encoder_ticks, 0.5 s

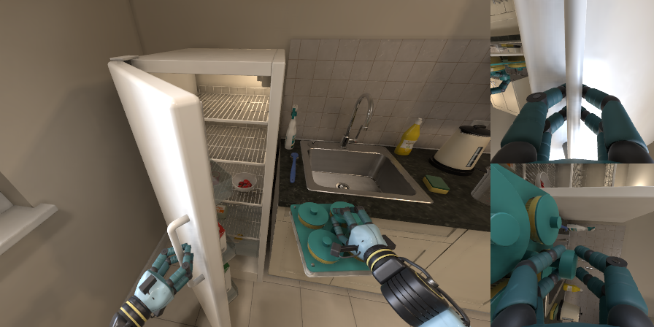R joints -26 46 2 139 -9 -36 49, 497 -273 693, 98 8 -20, 19 6 98, 11, tips 19 -16 131, 19 11 130, -19 11 129, -19 -19 131. L joints -29 59 -22 131 -97 -22 41, 419 152 630, 87 -50 -1, 50 87 0, 0, tips 19 6 130, 19 -3 131, -19 -2 130, -19 8 129. Torso joints 793. Base. Head 0 34. Camera 141 -3 1111, 82 0 -57, 0 -100 0
1757,2572,2067,3625,1942,1641,2607,11,19,-16,131,19,11,130,-19,11,129,-19,-19,131,1719,2715,1792,3534,939,1796,2516,0,19,6,130,19,-3,131,-19,-2,130,-19,8,129,793,0,0,2048,2049,2440

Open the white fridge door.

1849,2479,1920,3669,1841,1509,2570,0,19,12,116,19,-24,105,-19,-23,105,-19,23,104,1517,3260,1737,3489,906,1250,2832,0,19,-19,114,19,34,100,-19,33,101,-19,-25,104,795,0,0,2048,2049,2440
